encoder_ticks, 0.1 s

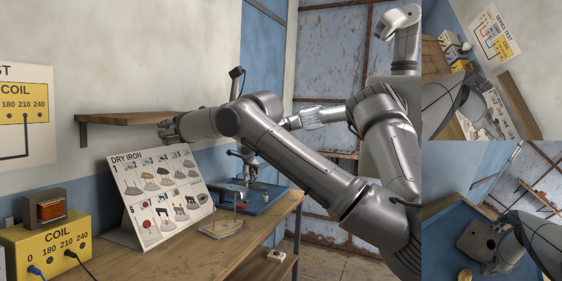R joints 74 33 -85 52 -121 88 -61, 735 -255 25, 0 0 -100, 19 -98 0, 82, tips 11 5 134, 26 103 136, 8 103 135, -10 44 67. L joints -35 51 58 125 -96 45 -87, 414 514 390, 81 -59 -8, -54 -78 31, 104, tips 9 10 133, 25 -112 135, 6 -113 135, -11 -113 131. Torso joints 739. Base. Camera -141 1058 448, 65 -75 -13, -75 -66 3
2895,2428,1079,2643,668,3044,1351,82,11,5,134,26,103,136,8,103,135,-10,44,67,1647,2631,2705,3465,961,2560,1054,104,9,10,133,25,-112,135,6,-113,135,-11,-113,131,739,0,0,2048

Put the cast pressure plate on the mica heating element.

2928,2459,1080,2714,681,3081,1360,67,18,70,113,23,68,134,7,68,128,-10,44,64,1644,2627,2707,3466,965,2559,1049,104,9,10,133,25,-112,135,6,-113,135,-11,-113,131,740,0,0,2048
